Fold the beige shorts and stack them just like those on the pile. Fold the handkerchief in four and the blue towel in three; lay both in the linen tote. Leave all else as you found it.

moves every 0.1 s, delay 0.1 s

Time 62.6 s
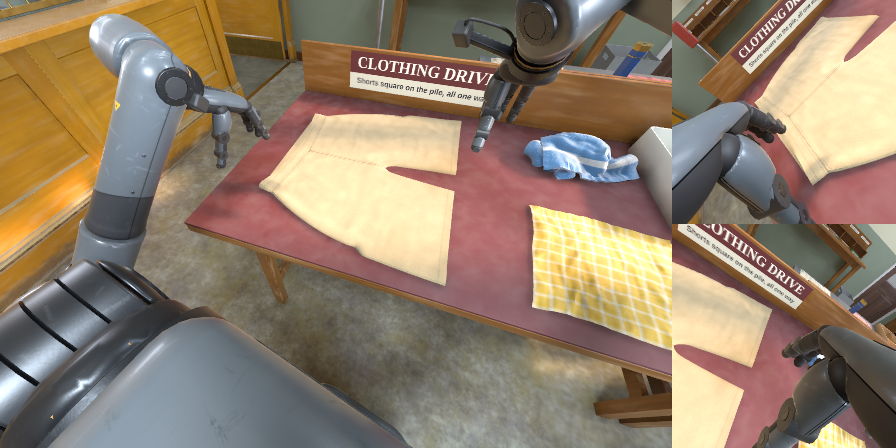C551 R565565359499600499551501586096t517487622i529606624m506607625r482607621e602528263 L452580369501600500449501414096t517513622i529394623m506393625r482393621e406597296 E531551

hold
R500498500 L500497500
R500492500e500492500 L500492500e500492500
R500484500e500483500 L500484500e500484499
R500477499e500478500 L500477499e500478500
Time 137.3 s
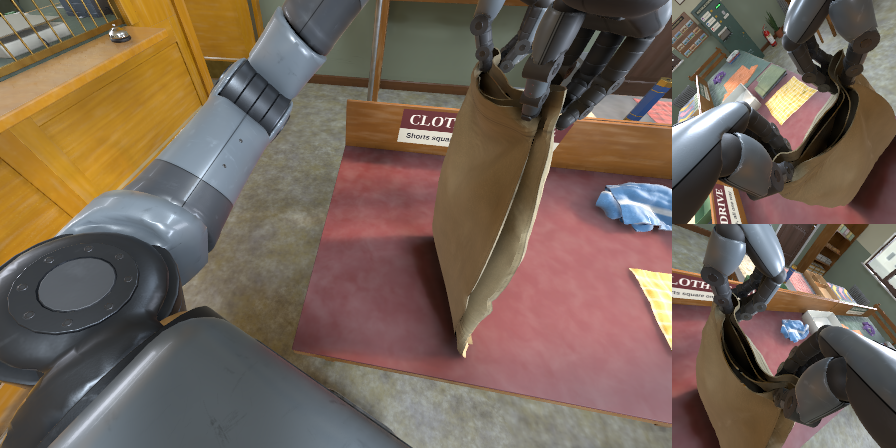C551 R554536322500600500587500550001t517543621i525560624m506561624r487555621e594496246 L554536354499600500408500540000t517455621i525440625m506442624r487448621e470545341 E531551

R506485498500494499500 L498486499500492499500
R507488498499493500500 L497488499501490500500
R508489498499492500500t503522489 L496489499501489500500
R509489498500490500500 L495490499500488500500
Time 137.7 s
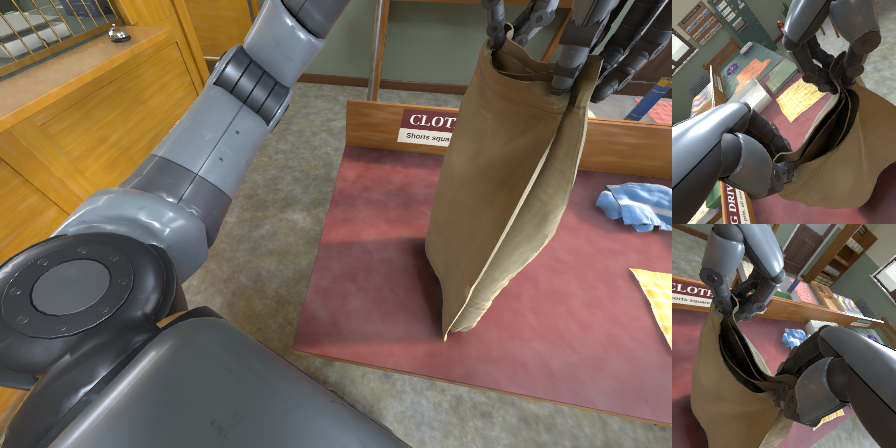C551 R557529322500600500582500558001t517543621i525560624m506561624r487555621e597496242 L554529353500600500404500529000t517455620i525440625m506442624r487448621e470542341 E531551

R509489499500489500500 L494491499500487500500
R510491500500488500500m500490496 L493492499500486500500
R510491500500488500500 L493492498500485500500
R510492501500487499500i499482493 L493493498500484501500
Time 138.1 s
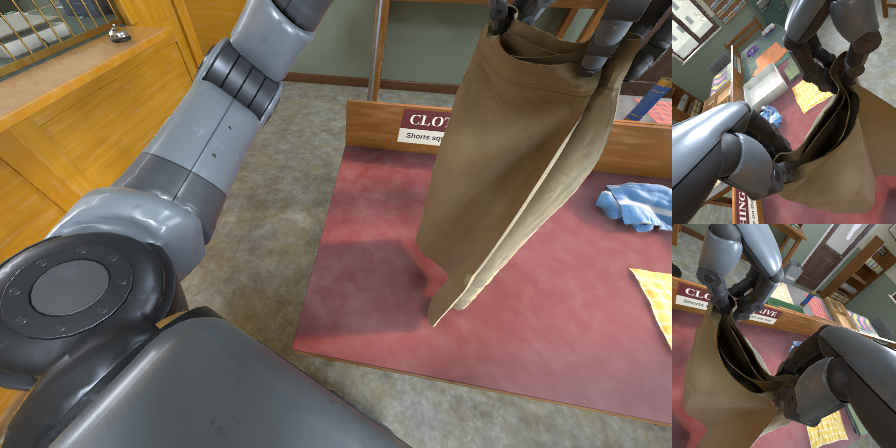C551 R561525322500600501571500570001t517543621i525560624m506561625r487555621e600497238 L551524352500600500401500511000t517455620i525440625m506442624r487448621e467540341 E531551

R510492501499486499500 L493493497500483501500
R510493502499486500500 L492493496501483500500
R510493503500486500500 L492494496501483500500
R510493504500486500500t503522489 L492494496500483500500e490493500
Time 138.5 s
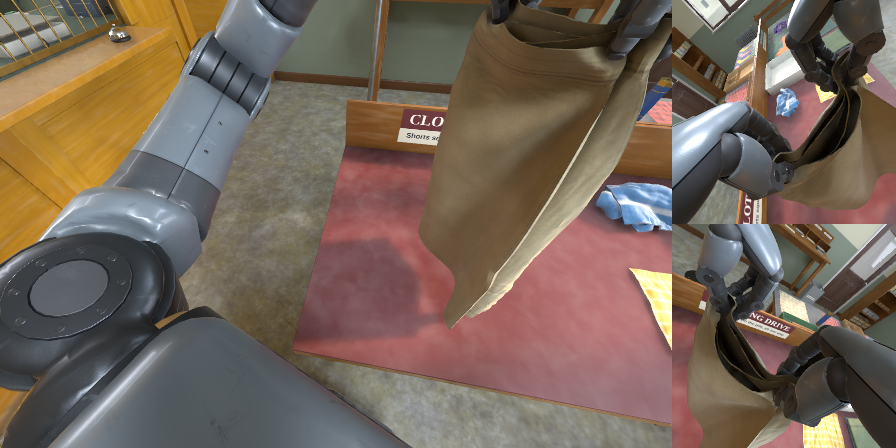C551 R565521322500600500556500583001t517543621i525560624m506561625r487555621e604500234 L549521350500600500401500487000t517454620i525440625m506442624r487448621e463538342 E531551

R510494504500486500500 L493494495500483500500e487488499
R510494504500487500500 L493494495500483501500e483482497
R509494504500487500500t503522489 L493495495500484501500e488484497
R508494505500488500500r500499500 L494494494500485500500e490486497
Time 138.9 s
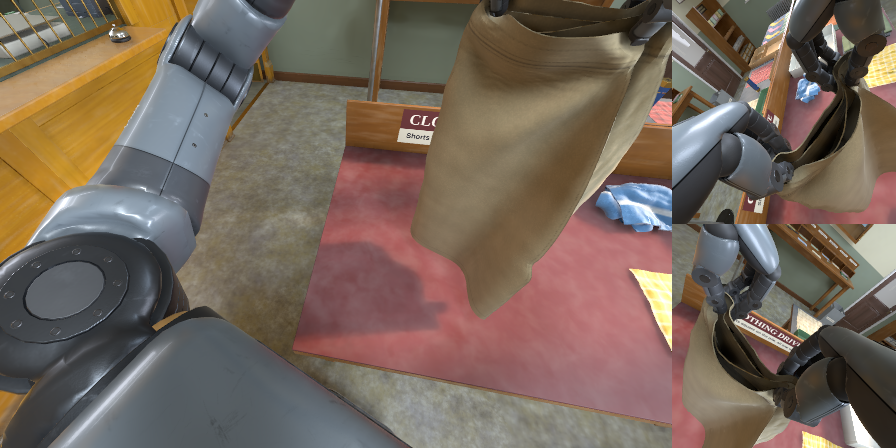C551 R569519324500600500537500593000t517543620i525560624m506560625r487555621e607503232 L546518347500600500407500463000t517454620i525440625m506442624r487448621e458533341 E531551

R508495505499489499500 L495495495500486500500e490484496
R507495505499489499500t503522489 L495495496500487501500e493486496
R506495504500491500500 L495495496501489501500e495487496
R504497502500495500500 L497497498501493500500e495490497
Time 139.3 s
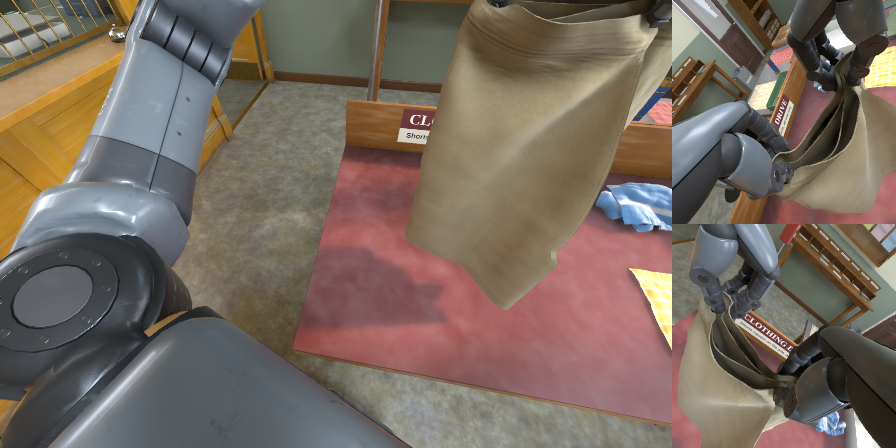C551 R571516326500600500520500598000t518544620i525560625m506560625r487554621e608505233 L545516344500600499417500445000t517454620i525440625m506442624r487448621e455527340 E531551

hold
Ri498481492m500490495
hold
hold
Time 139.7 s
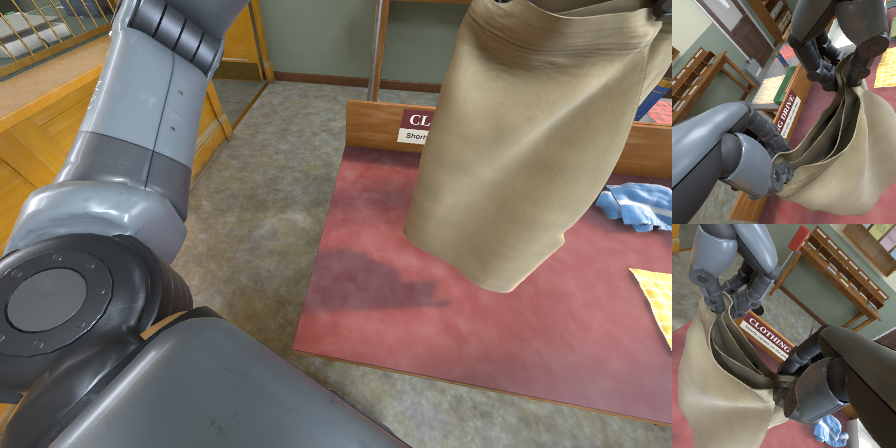C551 R572515326500600500515500599000t518544620i525560625m506560625r487554621e609506233 L544515343501600500420501440000t517454620i525440625m506442624r487448621e454525339 E531551

hold
R502500500
hold
hold
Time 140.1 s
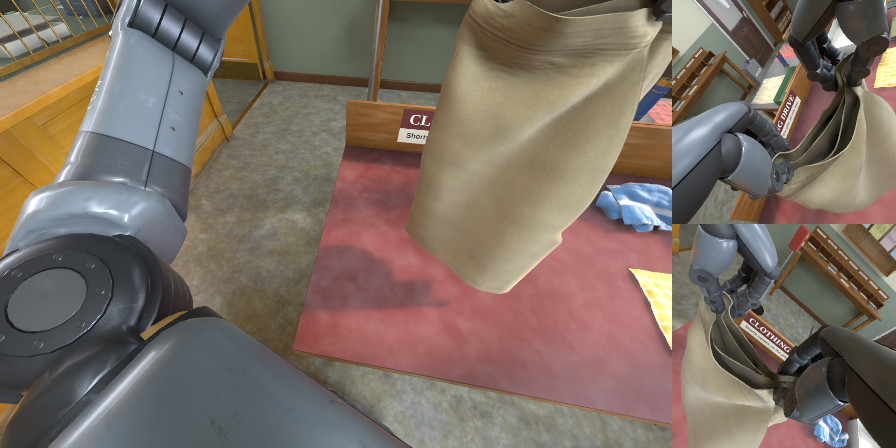C551 R572515326500600500515500599000t518544620i525560625m506560625r487554621e609506233 L544515343501600500420501440000t517454620i525440625m506442624r487448621e454525339 E531551

hold
hold
hold
hold
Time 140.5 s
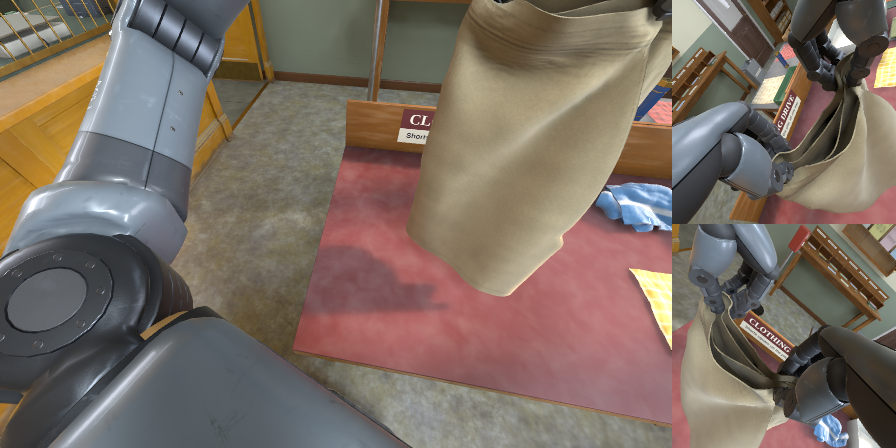C551 R572515327500600500515500599000t518544620i525560625m506560625r487554621e609506233 L544515343501600500420501440000t517454620i525440625m506442624r487448621e454525339 E531551

L498500501
R502495500e501497501 L498496501e499495500
R502487500e501489501 L498487502e499487500
R501480500e500481501 L498481502e500480500
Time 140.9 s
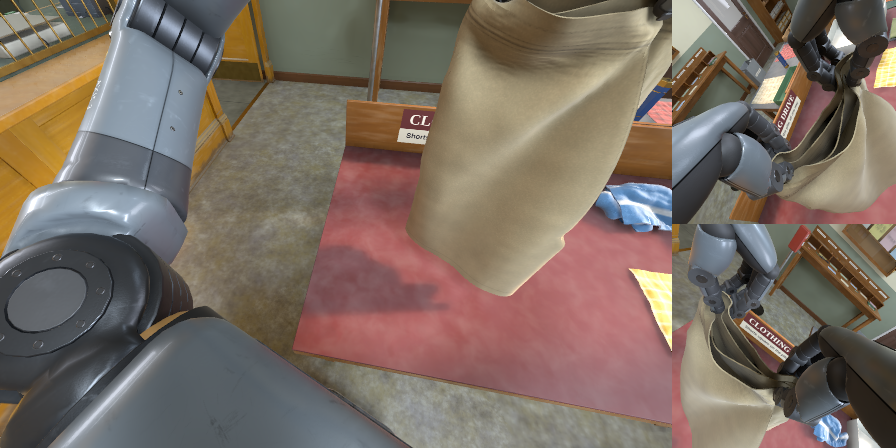C551 R572515326500600500515500599000t518544620i525560625m506560625r487554621e609506233 L544515343501600500420501440000t517454620i525440625m506442624r487448621e454524339 E531551

R501479500e500479500 L498480501e500479500
R501483500e501482500 L498483501e499482500
R502491501e501490500 L498491502e499490500
L499499502
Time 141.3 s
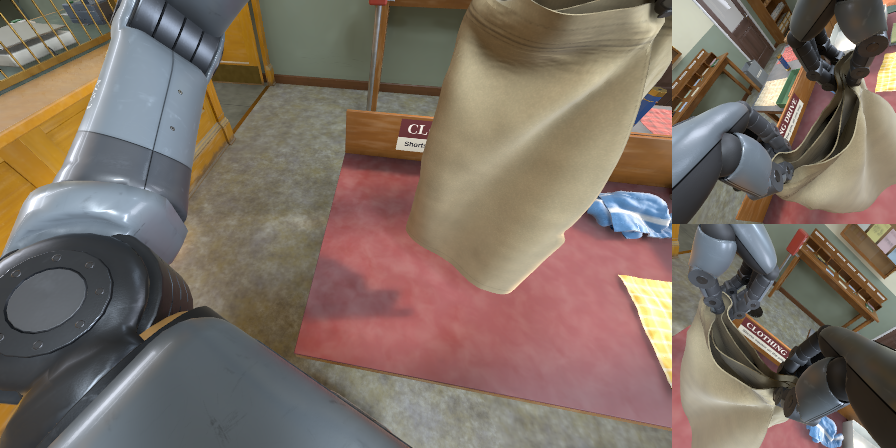C551 R572515327500600500515500599000t518544620i525560625m506560625r487554621e609506234 L544515343501600500420501440000t517454620i525440625m506442624r487448621e454524339 E531551

R503502501
hold
hold
hold
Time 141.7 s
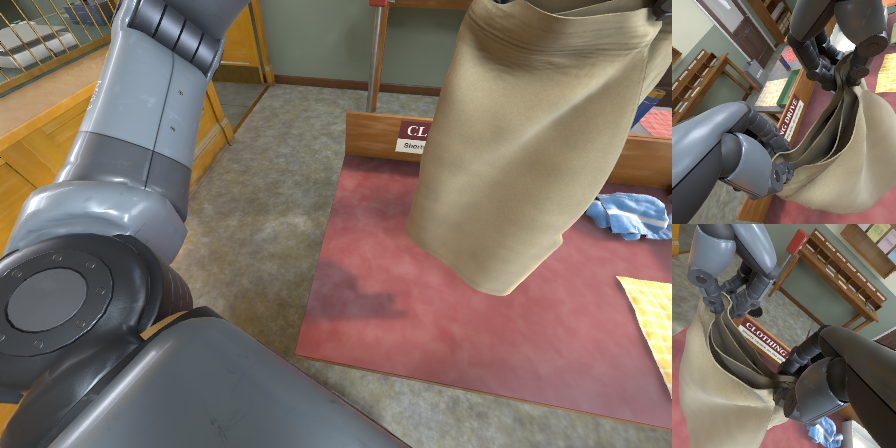C551 R572515327500600500515500599000t518544620i525560625m506560625r487554621e609506233 L544515343501600500420501440000t517454620i525440625m506442624r487448621e454525339 E531551

R501500500
E498500
E483499
E456497
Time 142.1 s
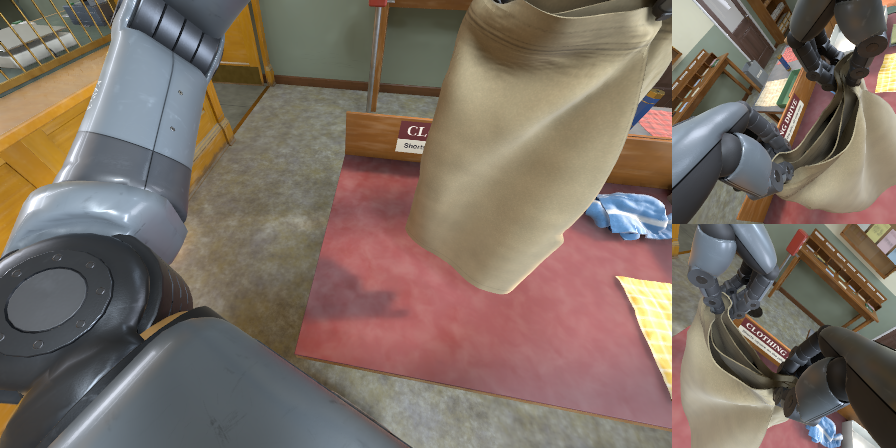C551 R572515327500600500515500599000t518544620i525560625m506560625r487554621e609506234 L544515343501600500420501440000t517454620i525440625m506442624r487448621e454525339 E530551

E422496
E391494
E371493
E364492
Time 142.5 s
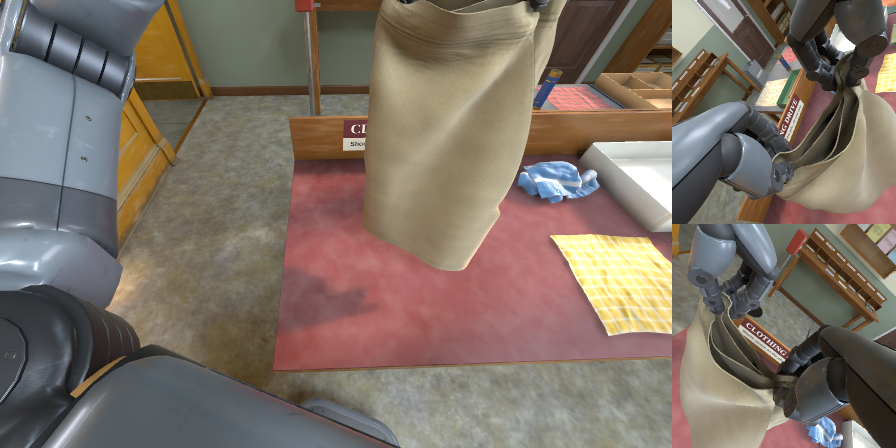C550 R544515343500600500488500599000t518544620i525560625m506560625r487554621e605506263 L513515351501600500440501420000t517454620i525440625m506442624r487448621e427525322 E515550

E372493
E394494
E427496
hold
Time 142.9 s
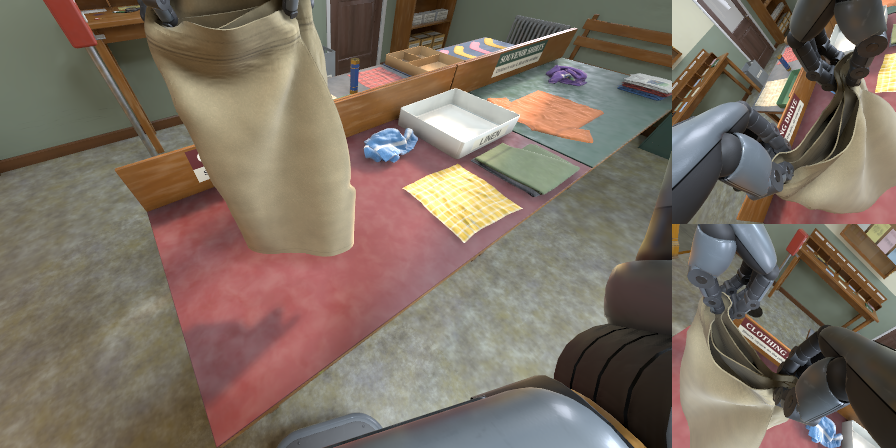C548 R480516349500600500437500578000t518544620i525560625m506560625r487554621e573507314 L449516340500600501491501400000t517454620i525440625m506442624r487448621e391525270 E483548

hold
hold
hold
hold
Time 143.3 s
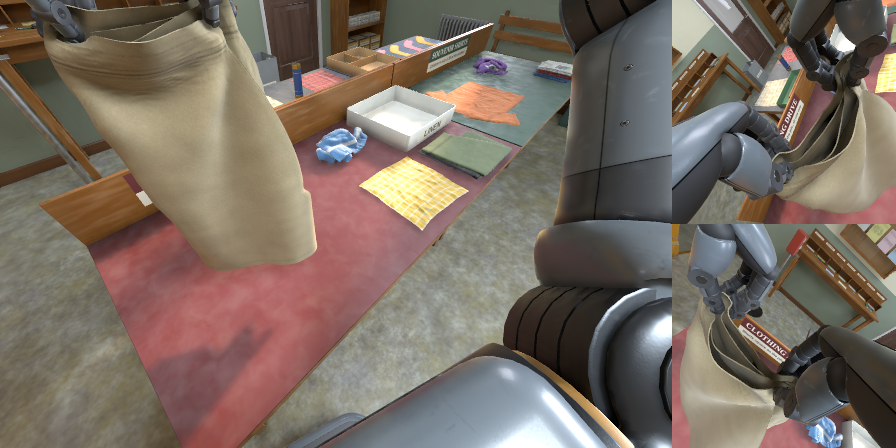C548 R464516345500600500427500569000t518544620i525560625m506560625r487554621e562507323 L435516332500600501504501400000t517454620i525440625m506442624r487448621e387525255 E475548

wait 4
B500500498
B501500494
B502500486
B502500477
B503500470
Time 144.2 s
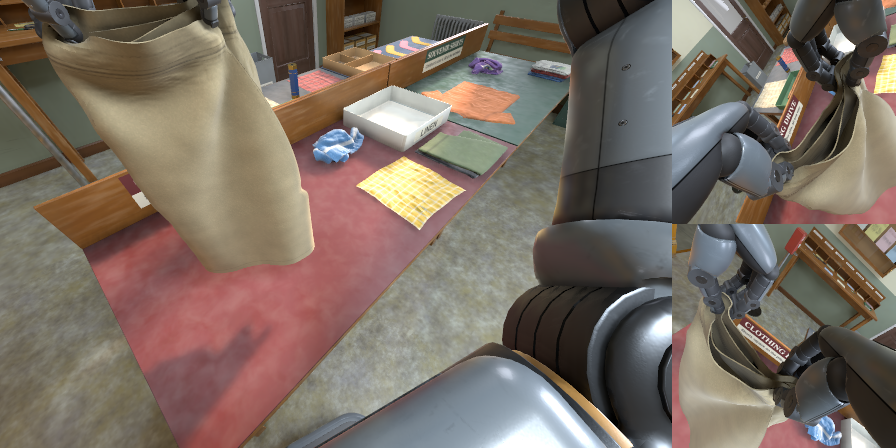C548 R464516345500600500427500568000t518544620i525560625m506560625r487554621e562507323 L434516332500600501505501400000t517454620i525440625m506442624r487448621e387525255 E475548

R503500502 B504500464
R503500502 B505500458
L499501501 B506500452
B507500446
